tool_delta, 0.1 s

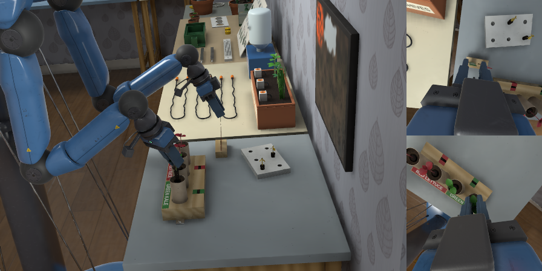R -139 712 1274, 37 90 24, 69 -9 -71, 15. L -7 734 1634, 41 91 0, -1 1 -100, 28. Base. Camera 880, -4 45 89, 100 9 0

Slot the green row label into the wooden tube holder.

R494499512500500500498 L497499511499500501500 B500500500
